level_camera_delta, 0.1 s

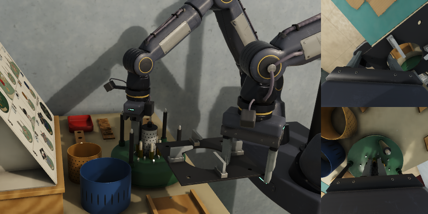R -46 452 962, 0 100 0, 24 0 97, 17. L 192 365 649, 1 100 1, -88 0 47, 75. Base. Camera 546, 2 35 94, 100 -5 0

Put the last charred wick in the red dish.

R500500500500500500483 L500499500501500501490 B500500500
